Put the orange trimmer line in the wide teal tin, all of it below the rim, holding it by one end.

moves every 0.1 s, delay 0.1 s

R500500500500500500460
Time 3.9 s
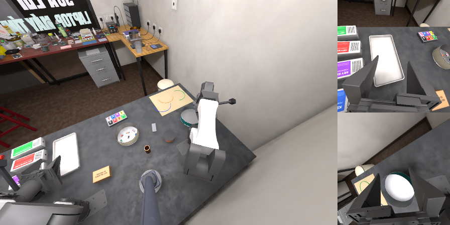C552 R565632360529587540520535408075 L369632289487558581599500516075

R495500505501503502460
R488500512503507506460
R477500525505514511473
R466497538508522517500
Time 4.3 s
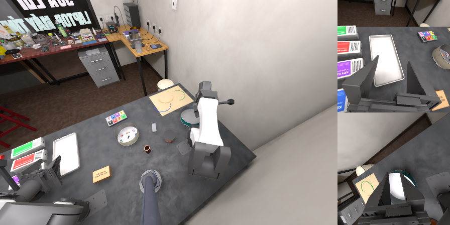C552 R562634362526588539514536408020 L369632289487558581599500516075

R455496548509528520500
R448496553509531522500
R445498554507532523500
R446501553505532523500
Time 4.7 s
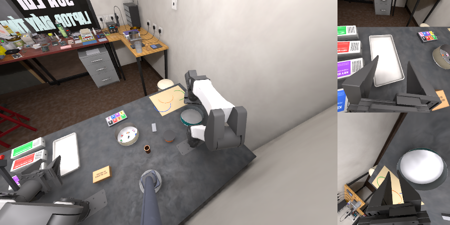C552 R548633377518590539475543413020 L369632289487558581599500516075

R446503553504532523500
R445505555503532523500
R445510556501533523500
R446515555499533523500
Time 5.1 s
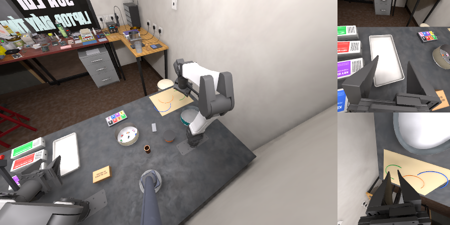C552 R530634394508592538434534433020 L369632289487558581599500516075

R448523552498534523500
R451532548497535522500
R459535539496531519500
R470532529496524515500
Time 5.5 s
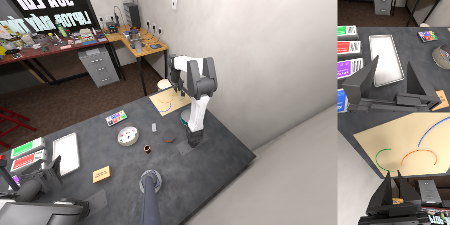C552 R513642410499594534407511465020 L369632289487558581599500516075

R481522518497514509500
R489512510499507505500
hold
hold
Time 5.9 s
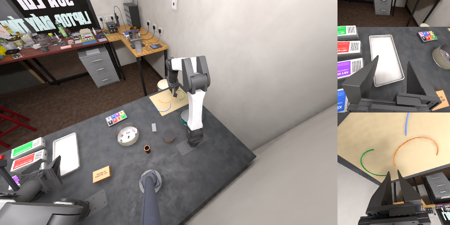C552 R508649415495595531402501481020 L369632289487558581599500516075

R497503505500500501500
R497507505496500500500
R495511505491500499500
R495514503486500498500
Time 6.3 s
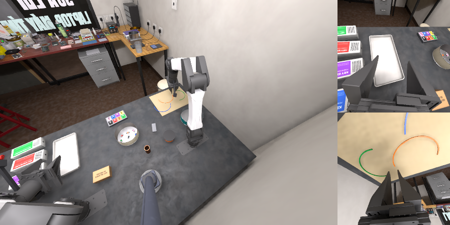C552 R507650416495596529402501481020 L369632289487558581599500516075

R496515502484501498500
R497516500484501498500
R497517499485501498500
R498517499489500499500
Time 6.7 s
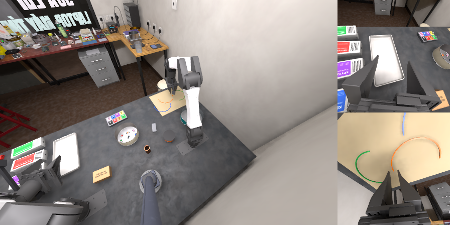C552 R506655417498599512402501481020 L369632289487558581599500516075

R499516499
R500513499
R500512500
R500513500
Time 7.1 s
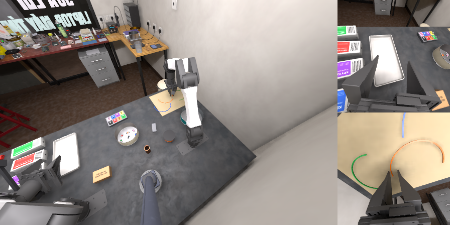C552 R506658416499600506402500481020 L369632289487558581599500516075

R500515498
R500514498497500500497
hold
R501514498498500500497
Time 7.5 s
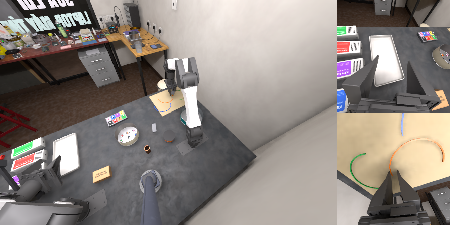C552 R506659417499600507402500481017 L369632289487558581599500516075

hold
R502514498498500499497
hold
R503514498498500499497
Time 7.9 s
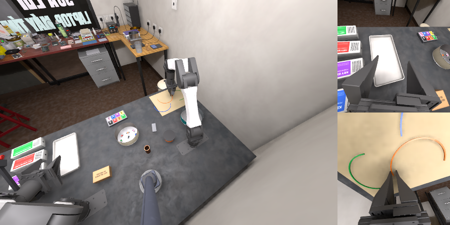C552 R505659417498600506402499481011 L369632289487558581599500516075

hold
R503514498498500498497
hold
R504514498
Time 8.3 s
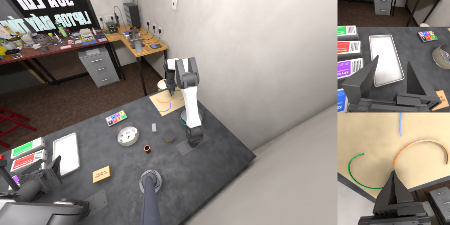C552 R505659417498600506402499481001 L369632289487558581599500516075

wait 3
R503502498499500498500
R503487498501500499500
R501466497504501499500
R496443496510501500500
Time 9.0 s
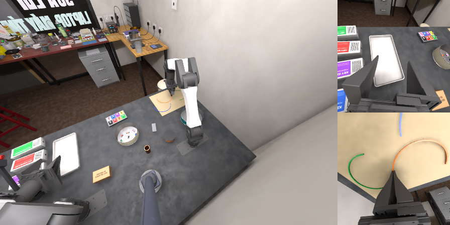C552 R505659416498600506402499481001 L369632289487558581599500516075

R492425497515501502500
R488417494518501503500
R489421485515501503500
R495431474510502501500
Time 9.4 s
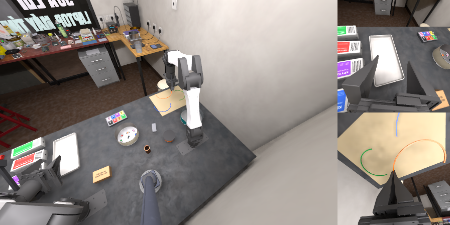C552 R503640414497599517402500482001 L369632289487558581599500516075

R505443462503503500500
R514453453498503499500
R524463446494503499500
R531473442493502499500
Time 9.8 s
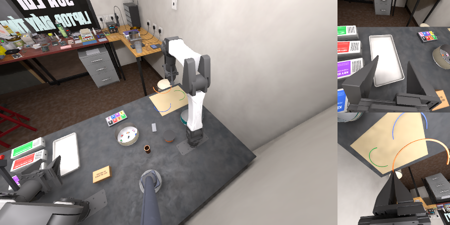C552 R504620403496597522401500485001 L369632289487558581599500516075

R538485440492502499500
R542494440491502499500
R544500442493502499500
R543504445495501500500
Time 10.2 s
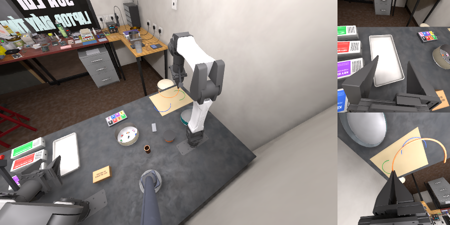C552 R516613385498599514401500487001 L369632289487558581599500516075

R537505454497501500500
R529505464
R517503477
R508502487
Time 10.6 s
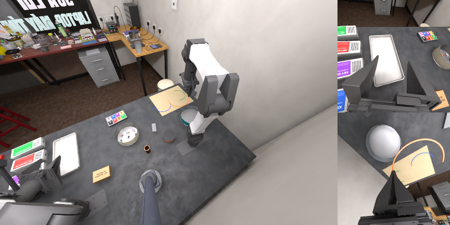C552 R529615369500599511401501489001 L369632289487558581599500516075

hold
hold
hold
hold
